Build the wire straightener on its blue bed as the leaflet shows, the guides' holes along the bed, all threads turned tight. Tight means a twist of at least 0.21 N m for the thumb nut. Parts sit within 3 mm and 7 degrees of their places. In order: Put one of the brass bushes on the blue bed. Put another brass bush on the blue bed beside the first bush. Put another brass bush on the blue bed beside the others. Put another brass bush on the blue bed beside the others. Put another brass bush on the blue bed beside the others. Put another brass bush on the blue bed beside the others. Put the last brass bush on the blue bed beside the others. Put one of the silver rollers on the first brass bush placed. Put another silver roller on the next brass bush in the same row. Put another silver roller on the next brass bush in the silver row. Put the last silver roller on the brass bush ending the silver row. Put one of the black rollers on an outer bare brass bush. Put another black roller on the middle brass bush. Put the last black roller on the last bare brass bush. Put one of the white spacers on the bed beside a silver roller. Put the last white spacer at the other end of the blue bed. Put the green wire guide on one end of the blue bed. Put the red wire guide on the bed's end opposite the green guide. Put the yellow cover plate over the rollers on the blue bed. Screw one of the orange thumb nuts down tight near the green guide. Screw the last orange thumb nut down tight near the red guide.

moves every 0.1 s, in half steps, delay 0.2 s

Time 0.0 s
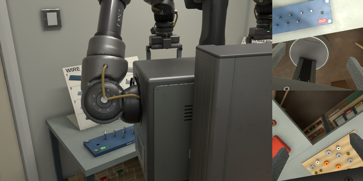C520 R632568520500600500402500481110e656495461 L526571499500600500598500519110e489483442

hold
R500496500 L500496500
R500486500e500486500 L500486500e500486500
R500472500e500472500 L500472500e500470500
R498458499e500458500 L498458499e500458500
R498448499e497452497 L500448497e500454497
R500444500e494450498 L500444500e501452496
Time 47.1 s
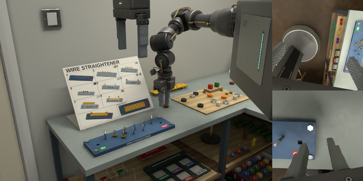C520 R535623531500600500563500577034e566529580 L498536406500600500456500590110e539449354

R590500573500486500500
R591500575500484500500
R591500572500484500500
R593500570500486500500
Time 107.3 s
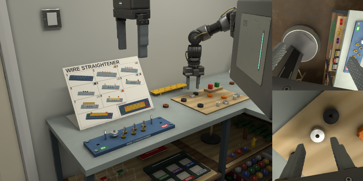C520 R578628599500600500599500517045e628528582 L498536406500600500456500590110e539449354

R500522500
R500538500
R501546498
R500544500
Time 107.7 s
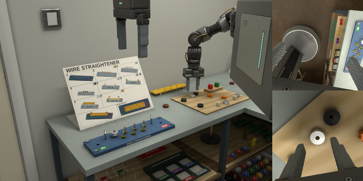C520 R578633599500600500599500517045e625529583 L498536406500600500456500590110e539449354

R500532500
R500520500
R501512498
hold
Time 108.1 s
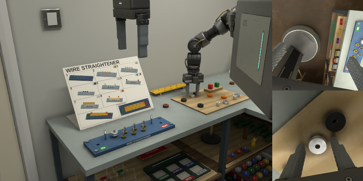C520 R578640599500600500599500517045e621530584 L498536406500600500456500590110e539449354

hold
hold
R498500499500500500476
hold
hold
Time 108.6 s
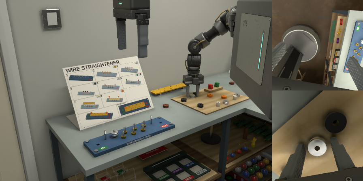C520 R578641599500600500599500517045e621530584 L498536406500600500456500590110e539449354

hold
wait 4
R500482500e518502494
R500462500
R501436498
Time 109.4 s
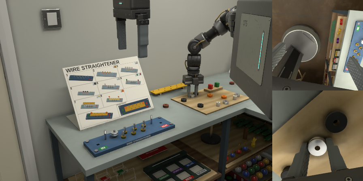C520 R578641599500600500599500517030e622530584 L498536406500600500456500590110e539449354

R495422493
R478428473500496500500
R458448451500494500500
R437472429500490500500
